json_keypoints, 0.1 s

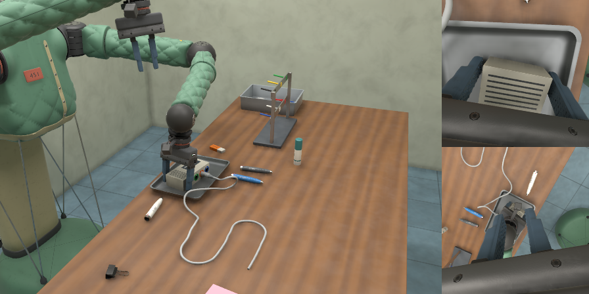R 782 -220 1233, 18 -7 -98, -74 -66 -9, 26. L 770 -102 824, -2 -17 -99, -99 14 0, 82. Camera 1409 -1085 1530, -39 80 -45, 90 44 -1
{"right": {"points": [760.6, -212.3, 1350.3, 799.7, -204.8, 1234.7, 765.2, -235.5, 1230.4]}, "left": {"points": [772.7, -81.7, 942.3, 719.8, -94.5, 823.9, 820.5, -109.0, 824.2]}}

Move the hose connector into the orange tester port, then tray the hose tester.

{"right": {"points": [760.2, -212.4, 1350.4, 799.3, -204.9, 1234.9, 764.8, -235.6, 1230.5]}, "left": {"points": [772.6, -80.6, 949.7, 719.8, -93.4, 831.3, 820.5, -107.8, 831.6]}}
